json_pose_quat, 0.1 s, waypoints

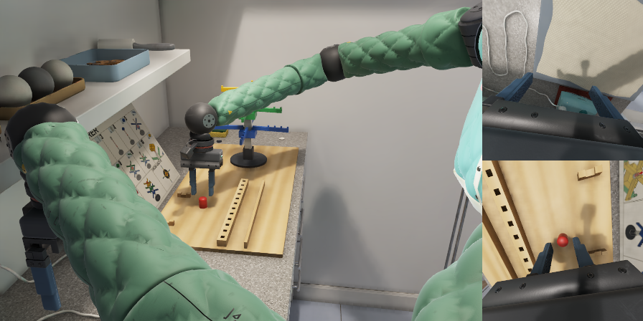R 762 -312 63, 1 14 -99, 100 -3 0, 40. L 808 303 244, 0 0 -100, 0 100 0, 110. Base. Camera 488 787 642, 13 -91 -40, -99 -14 -2
{"right": {"position": [0.762, -0.312, 0.063], "rotation": [0.049, -0.717, -0.693, -0.052], "gripper": 0.040}, "left": {"position": [0.808, 0.303, 0.244], "rotation": [0.001, 0.000, -1.000, 0.000], "gripper": 0.110}, "base": [0.000, 0.000, 0.000]}

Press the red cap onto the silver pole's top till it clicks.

{"right": {"position": [0.762, -0.310, 0.040], "rotation": [0.049, -0.718, -0.693, -0.051], "gripper": 0.000}, "base": [0.000, 0.001, 0.000]}
